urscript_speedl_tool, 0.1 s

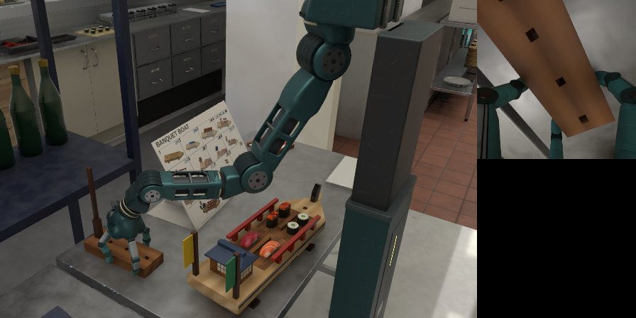R -279 807 951, -2 100 0, 100 2 0, 94, tips 0 -50 153, 58 34 152, -42 24 153. Base. Camera 831, 1 46 89, 100 -2 0

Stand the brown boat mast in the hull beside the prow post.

speedl(in_tool([0.001, 0.000, 0.004, 0.00, 0.00, 0.00]), a=5)
rq_move(42)
set_thumb([0.000, -0.043, -0.014])
set_index([0.032, 0.021, -0.008])
set_middle([-0.037, 0.024, -0.015])
set_base([0.000, 0.000, 0.00])
